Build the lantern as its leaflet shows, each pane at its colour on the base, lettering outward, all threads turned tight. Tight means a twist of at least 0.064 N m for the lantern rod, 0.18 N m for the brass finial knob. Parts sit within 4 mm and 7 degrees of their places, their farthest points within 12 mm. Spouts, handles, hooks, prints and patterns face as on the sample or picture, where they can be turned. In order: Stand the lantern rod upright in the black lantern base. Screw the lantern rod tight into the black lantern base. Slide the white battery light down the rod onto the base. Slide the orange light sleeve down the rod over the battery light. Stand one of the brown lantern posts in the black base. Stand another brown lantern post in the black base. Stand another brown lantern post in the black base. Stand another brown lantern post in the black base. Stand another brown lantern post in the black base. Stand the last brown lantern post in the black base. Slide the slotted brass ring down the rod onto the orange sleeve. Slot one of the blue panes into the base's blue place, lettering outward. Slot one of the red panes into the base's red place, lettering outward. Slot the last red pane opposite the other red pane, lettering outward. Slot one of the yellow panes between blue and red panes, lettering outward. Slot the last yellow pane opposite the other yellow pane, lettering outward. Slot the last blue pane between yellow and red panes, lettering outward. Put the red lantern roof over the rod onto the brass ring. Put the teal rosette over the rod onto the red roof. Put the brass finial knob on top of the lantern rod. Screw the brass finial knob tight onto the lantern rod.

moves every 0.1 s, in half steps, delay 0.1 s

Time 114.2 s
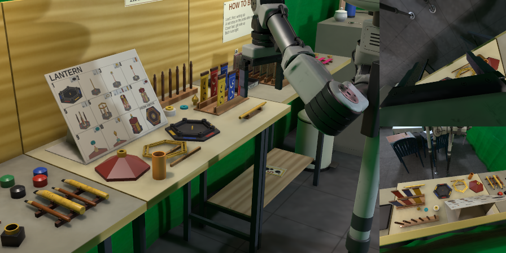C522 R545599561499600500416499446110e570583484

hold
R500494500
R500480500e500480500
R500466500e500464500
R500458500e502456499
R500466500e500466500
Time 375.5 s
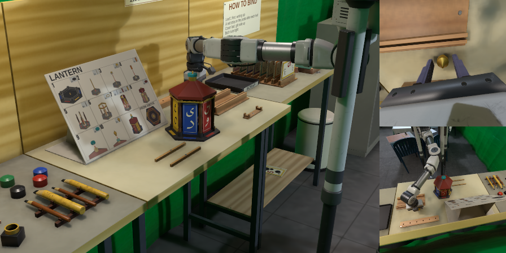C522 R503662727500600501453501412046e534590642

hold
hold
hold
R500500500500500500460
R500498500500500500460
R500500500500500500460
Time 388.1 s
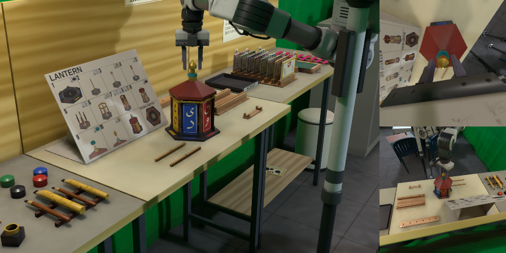C522 R500609655500600501600500502033e538550572

hold
hold
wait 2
R500500500500546500500
R500500500500592500500e490524497
R498500501500612500500
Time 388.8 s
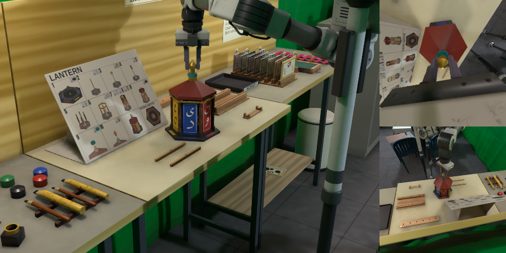C522 R500609655500600501600500490026e538551572

R500500500500614500500e490528497
R500500500501614502500
R500500500501614502500e493526498
R498500501500614500500
R500500500500614500500e492522503
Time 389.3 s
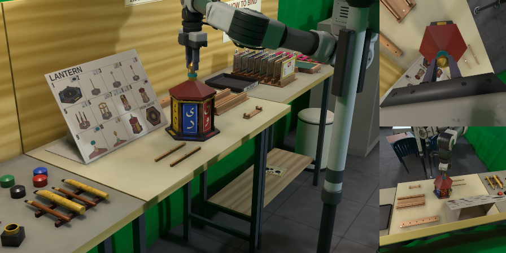C522 R500609655500600500544501410026e535559571

R500502500500614500500
R500502500502614499500e494522499
R500502500502614499500
R500502500502614499500e496522498
R500502500502614499500
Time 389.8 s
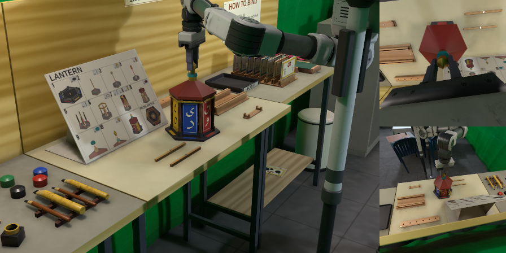C522 R500609655500600500446500416026e533565572

R500502500502614499500e497516500
R500502500502616499500
R500502500502616499500e502498496
R500502500502614499500e503488498
R500502500500614500500
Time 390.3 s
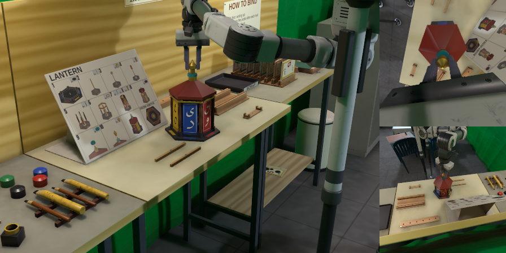C522 R500609655499600500400499503026e532568572

R500502500500614500500e497512502
R500502500500614500500e498506501
R499502498500614500500e503486498
R499502498500614500500e502492499
R499502498500614500500e498506501
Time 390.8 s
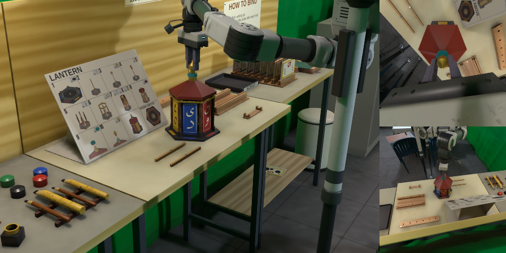C522 R500609655499600501450499587026e533568572

R498502501500614500500
R498502501500614500500e500500500
R498502501500614500500e505482496
R500502500500614500500
R498502501500608500513e497512502
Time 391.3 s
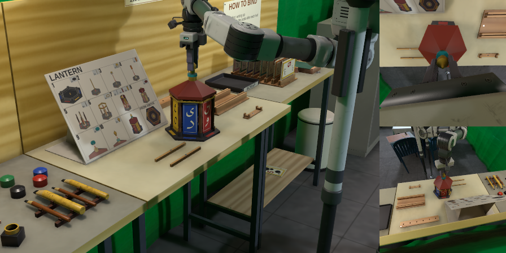C522 R500609655499600501548500588026e533567572

R498502501500570500500
hold
R498502501500504500500
hold
R500500500
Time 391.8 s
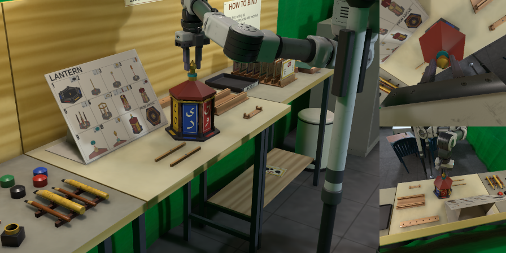C522 R500609655499600500585500552039e532569572

R502498499500492500500
R500500500500454500500e503490498
R500500500500412500500
R500500500500390500500e505482496
R500498500500386500500
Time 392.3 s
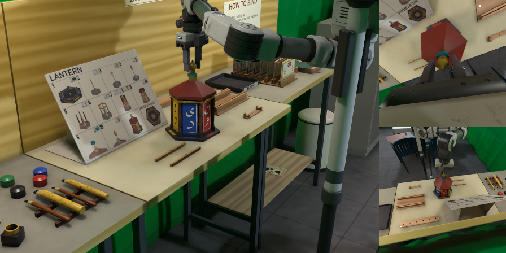C522 R500609655499600500565500576039e533568572

R500498500500386500500e506476498
R500500500500386500500
R500500500500386500500e507474500
R500500500500386500500
R499500498500386500500e507474500
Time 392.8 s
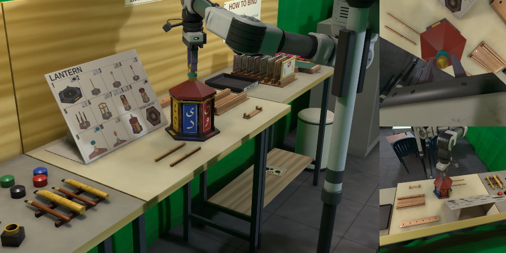C522 R500609655499600501459499591039e534561571

R500500500500386500500e508470501
R500500500499386498500
R500498500500386500500e508472504
R500498500500384500500
R500498500500384500500e502496499
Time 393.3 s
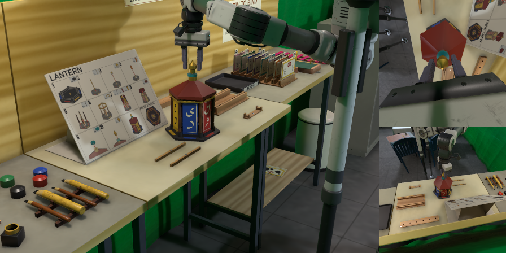C522 R500609655499600500403499522039e536556572

R500500500500386500500
R500502500500386500500e498504501
R500500500500386500500
R500500500500386500500
R500498500500386500500e500500500
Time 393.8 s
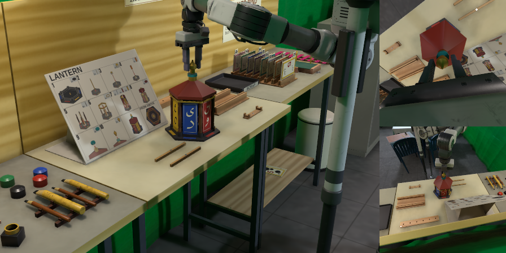C522 R500609655499600500431500428039e536554572

R500500500500386500500
R500500500502386499500
R500500500500386500500e497508500
R500500500499386498500
R500502500499386498500
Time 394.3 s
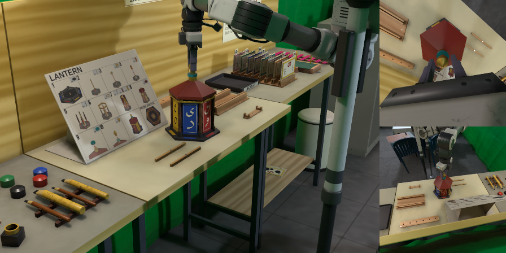C522 R500608655499600501526501403039e537554572

R500500500500384500500e499504498
R500498500500384500500
R500500500500386500500
R500500500500394500500e510472503
R500500500500432500500
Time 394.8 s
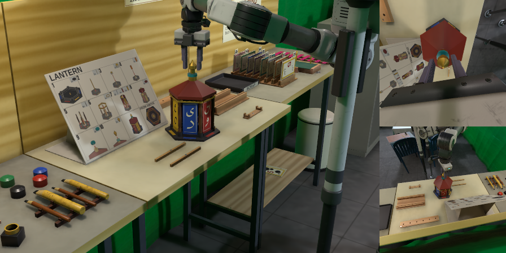C522 R500609655500600501596500472039e537554572

R500498500500472500500
hold
R500500500500500500460
hold
hold
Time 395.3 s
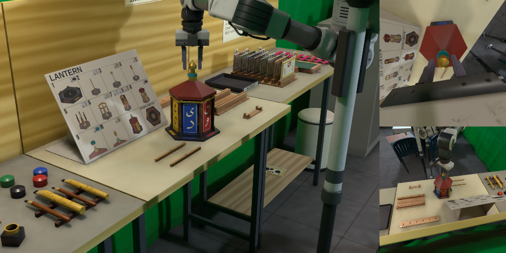C522 R500608655500600501600500503039e538551572

hold
hold
hold
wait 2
R500502500500546500500
R500502500501592502500e492524496
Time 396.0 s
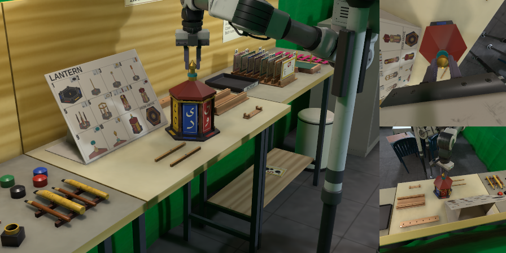C522 R500608655500600501600500492026e537552572

R498502501501614502500
R498502501500614500500e490528497
R498502501500614500500
R500502500501614502500e492528499
R500502500503614500500
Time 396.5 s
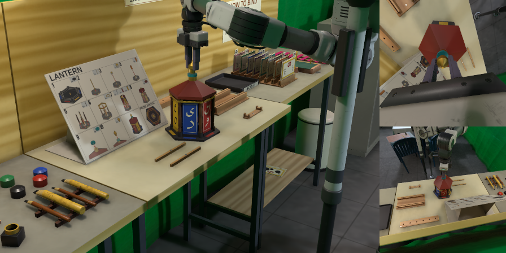C522 R500608655500600500554500416026e535558572

R500502500502616499500e494522499
R500502500500616500500
R500502500501614502500
R500502500502614499500e494524499
R500502500502614499500
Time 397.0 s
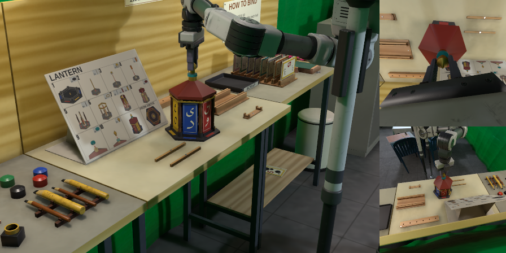C522 R500608655499600500456500410026e533565572

R500502500502614499500e496520501
R500502500502614499500
R500502500502616499500e499510498
R500502500502616499500e503488498
R500502500502614499500e503488498
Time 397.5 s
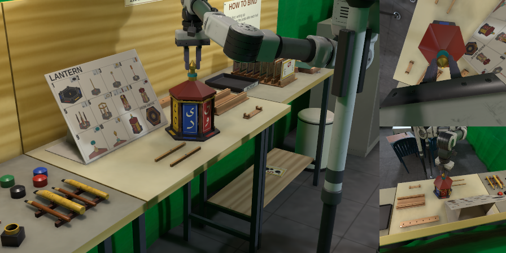C522 R500608655499600500400499492026e532569572

R500502500500614500500
R500502500500614500500e495518504
R500502500500614500500e500498500
R500502500500616500500e503486498
R499502498500616500500e502496499
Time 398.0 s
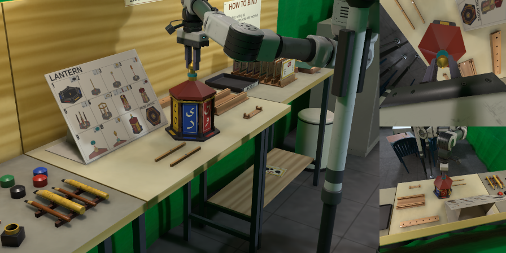C522 R500608655499600500441499581026e532568572

R498502501500614500500
R498502501500614500500e497514502
R500502500500614500500e502492499
R500502500500614500500e503486498
R498502501500616500500e500500500
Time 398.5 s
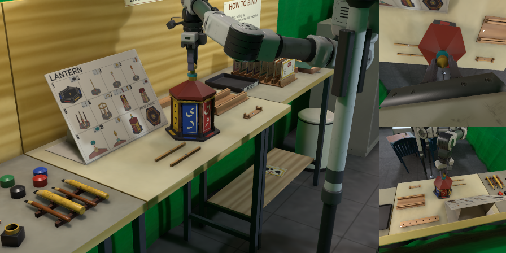C522 R500609655499600500539500592026e533568572

R498502501500608500513
R500502500500568500500
R500502500500528500500
hold
hold
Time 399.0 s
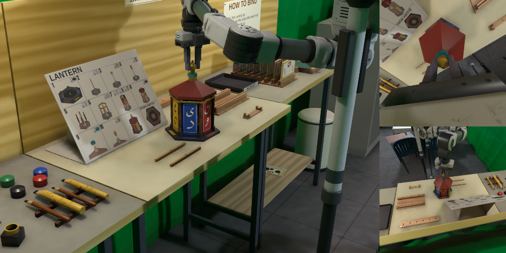C522 R500609655499600500586501552035e532570572

hold
R500500500500492500500
R500500500500454500500e501488502
R498500501500412500500e505482496
R500498500500390500500e504478499
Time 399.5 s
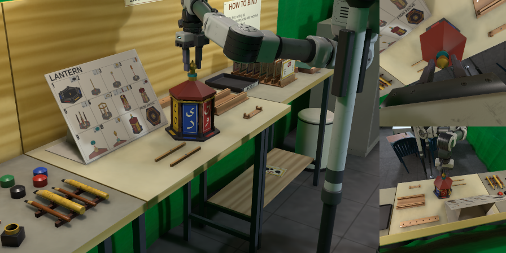C522 R500609655499600500572500569039e532569572

R500500500500386500500e504480499
R500500500500384500500
R499500498500384500500e506478498
R499500498500386500500
R500498500500386500500e507474500
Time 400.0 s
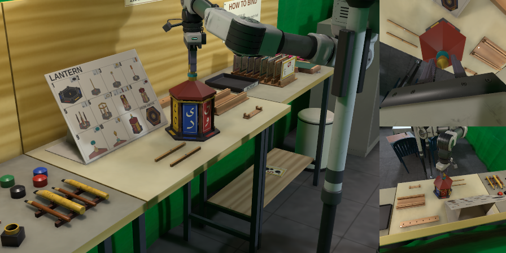C522 R500609655499600500469499595039e534563571

R500500500500386500500
R500498500500386500500e508470501
R500500500500386500500
R500500500500386500500e508470504
R500500500500386500500
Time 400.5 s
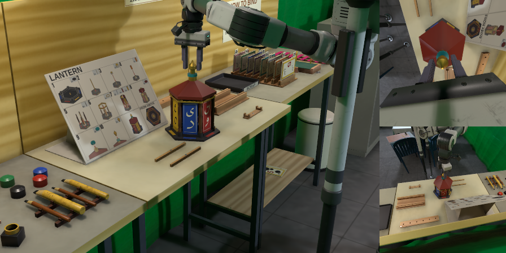C522 R500609655499600501405499532039e535557571

R500498500500386500500e501494502
R500500500500386500500
R500500500499384498500
R500500500499384498500e500500500
R501500502500386500500
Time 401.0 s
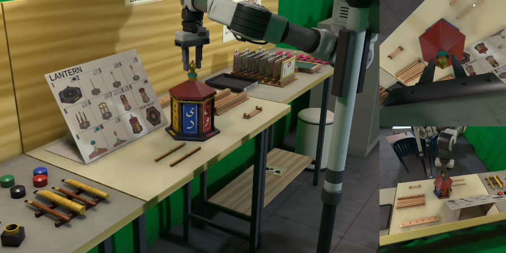C522 R500609655500600500424500435039e536554572

R500500500500386500500
R500500500500386500500e499504498
R500500500500386500500
R500500500500386500500e499506498
R500498500500386500500e498504501
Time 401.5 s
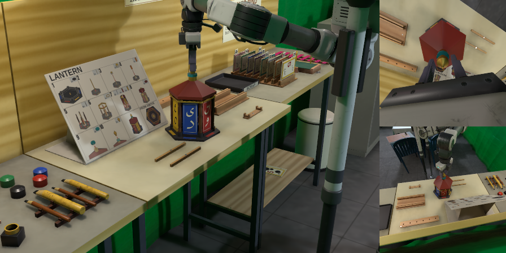C522 R500609655500600501516501401039e536555572

R500500500500386500500
R500500500500386500500e502496499
R500500500500384500500e500500500
R500500500500384500500
R500500500500394500500
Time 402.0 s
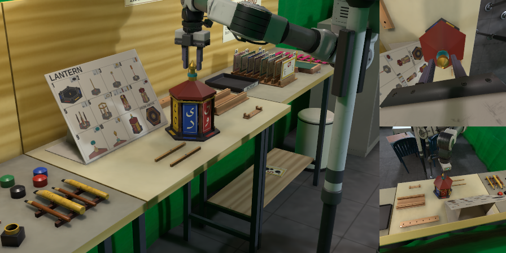C522 R500609655499600501593501463039e536554572

R500500500500432500500e507480502
R500500500500472500500
hold
R500500500500500500460
hold
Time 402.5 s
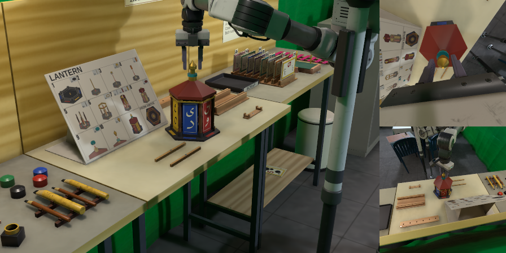C522 R500609655499600501600501503039e537551572

hold
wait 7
R497500500
hold
hold
R497500500500546500500
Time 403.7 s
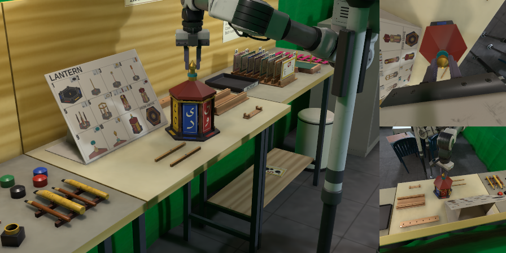C522 R500609655499600501600501503027e537551572

R497500500500592500500e490526497
R497500500500614500500
R497500500500616500500e492528499
R497500500500616500500
R497500500500616500500e493526498
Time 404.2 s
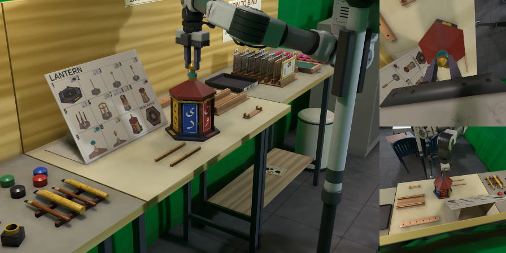C522 R500609655499600500570501429027e535557572

R497500500500616500500
R497500500500616500500e493524500
R497502500500614500500
R497502500500614500500e494522502
R497502500502616499500
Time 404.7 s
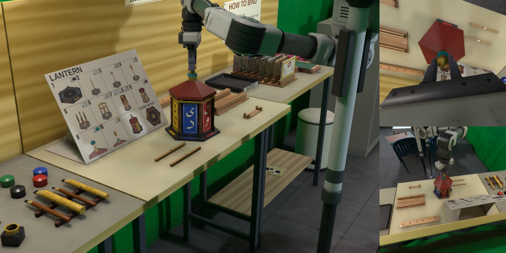C522 R500609655499600500476500403027e533564572

R497502500502616499500e496518501
R498502501500616500500
R498502501503616500500e497516500
R497502500503616500500e502500496
R497502500503616500500e503488498
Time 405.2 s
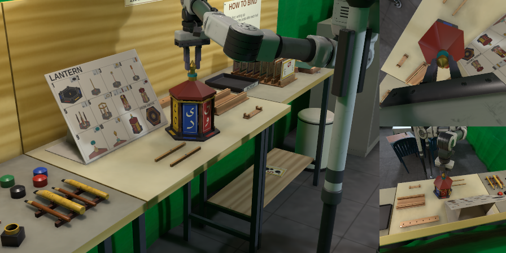C522 R500609655500600500404500471027e532569572

R497502500500616500500
R497502500500616500500e497512502
R497502500500616500500
R497502500500616500500e503490498
R497502500500616500500e505482496
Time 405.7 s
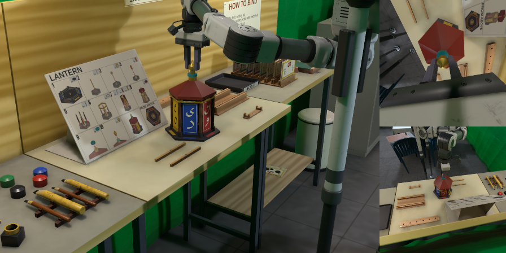C522 R500609655500600500426499567027e532570572

R497502500500616500500
R497502500500616500500e497514500
R497502500502614499500e499510498
R497502500503614500500e503486498
R498502501501616502500e503490498
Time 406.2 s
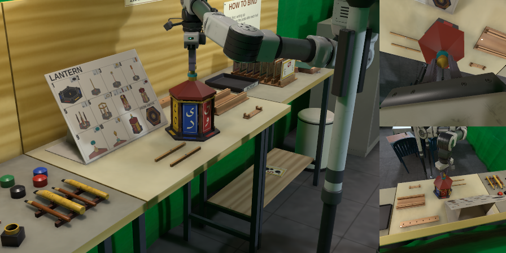C522 R500609655500600500519500598027e532569572

R498502501501616502500
R497502500503608500513e497516500
R497502500502570499500
R497502500500530500500
hold
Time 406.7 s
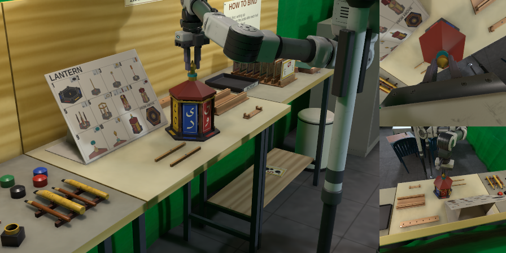C522 R500609655499600500585500553032e532569572

hold
hold
R501500502500492500500
R501500502500454500500
R500500500500412500500e503486498
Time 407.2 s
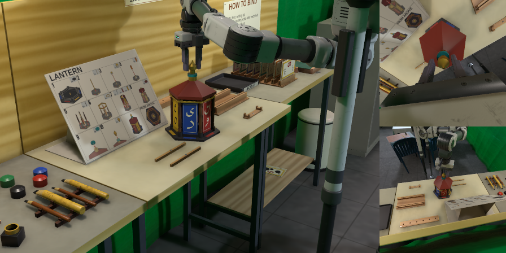C522 R499609655500600500582500557040e532570572

R500498500500390500500
R500498500500386500500e506478495
R500500500500386500500
R499500498500386500500e506478498
R500500500500386500500
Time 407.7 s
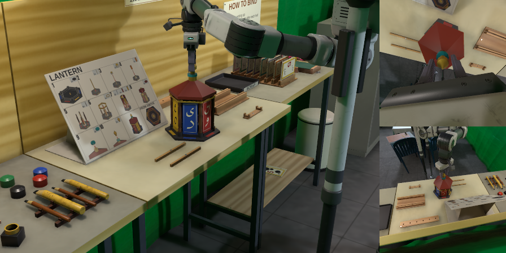C522 R500609655500600501499499600040e533565572

R500498500500386500500e507472500
R502500499499386498500
R499500498500384500500e507472502
R500500500500384500500
R500500500500386500500e508472501
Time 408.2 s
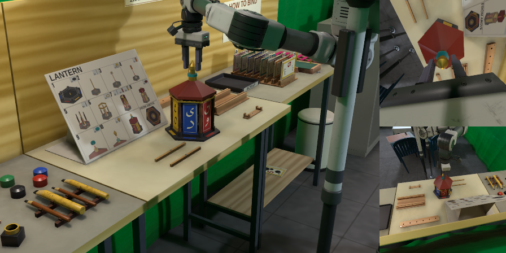C522 R499609655499600501414499550040e535559572

R500500500499386498500
R500498500499386498500
R501498502500386500500e501496502
R500500500500386500500
R500500500500386500500e500500500
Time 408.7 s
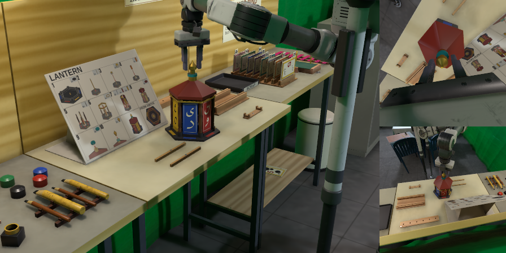C522 R500609655500600501417500444040e536555572

R500500500500386500500e498502501
R500500500499386498500
R500500500499386498500e497506502
R500500500500384500500
R500500500500384500500
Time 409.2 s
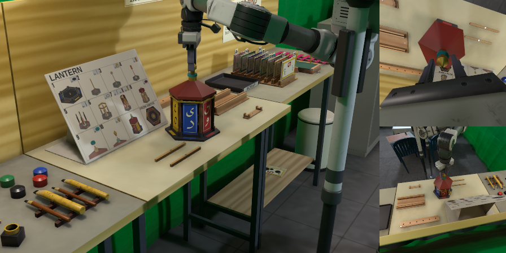C522 R500609655500600501495501400040e536555572

R500500500500386500500e500500500
R500500500500386500500
R500500500500386500500
R500498500499386498500e498504501
R500500500499386498500
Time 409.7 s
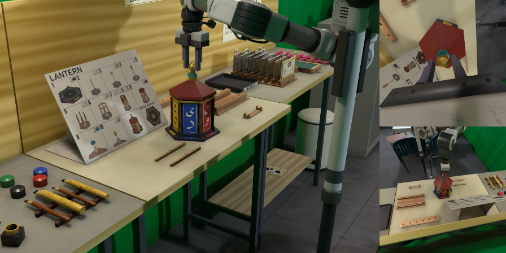C522 R500609655499600501583501445040e537553572

R500502500500392500500
R500500500500430500500
hold
R500500500500496500500
R500500500500500500460
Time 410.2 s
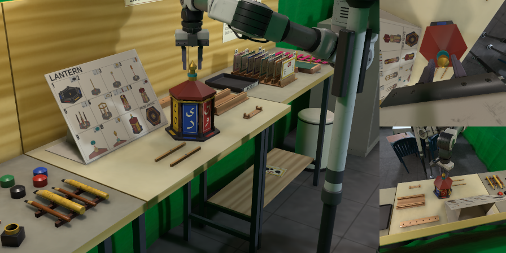C522 R500609655500600501600500503040e537553572

hold
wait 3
R497500500
hold
hold
R497500500501546502500e497506500
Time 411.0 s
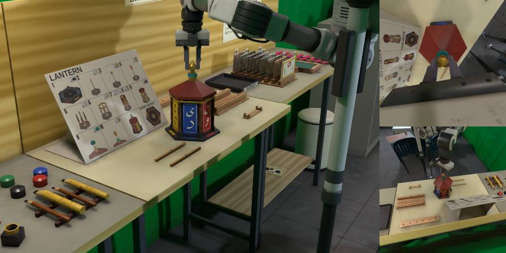C522 R500609655500600501600500503026e537553572

R497500500501592502500
R497500500501614502500
R497500500501614502500e492526499
R498500501501616502500
R498500501501616502500e493524500
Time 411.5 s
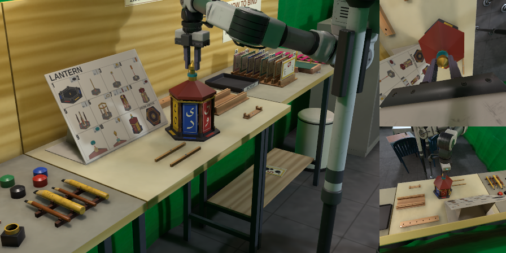C522 R500609655500600501577500437026e535558572

R497500500501616502500
R497500500501614502500e495524496
R498500501503614500500
R498502501503614500500e496520498
R498502501503616500500
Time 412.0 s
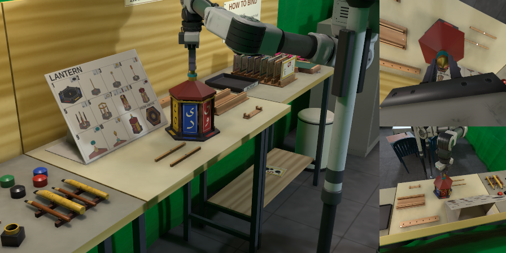C522 R500609655500600500485500401026e533564572

R498502501503616500500e496522498
R498502501503614500500
R498502501502614499500e497516500
R497502500502616499500e503490498
R497502500502616499500e503488498
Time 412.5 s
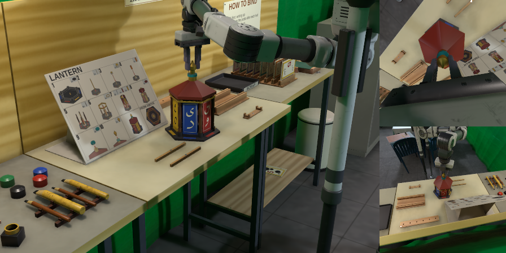C522 R500609655499600500408499461026e532569572

R497502500502614499500
R498502501500614500500e497514502
R498502501500616500500e498506501
R497502500500616500500e503486498
R497502500500616500500e503488498
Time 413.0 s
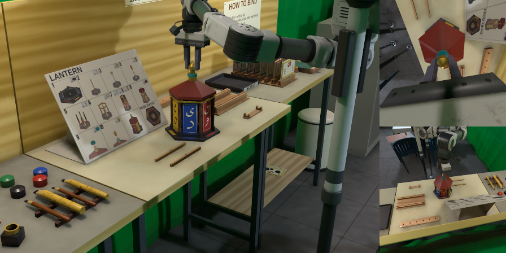C522 R500609655499600500419499559026e532569572

R497502500500616500500
R497502500500616500500e497514502
R497502500502616499500e500498500
R497502500502616499500e503486498
R497502500501616502500
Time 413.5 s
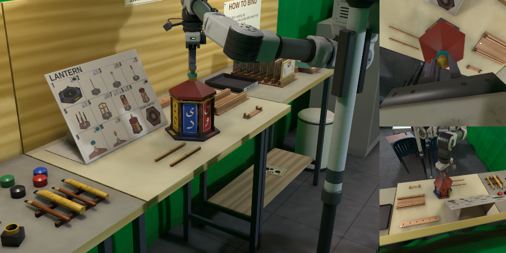C522 R500609655500600500509500600026e532569572

R498502501501616502500e499512498
R498502501500608500500
R500502500500572500500
hold
R499502498
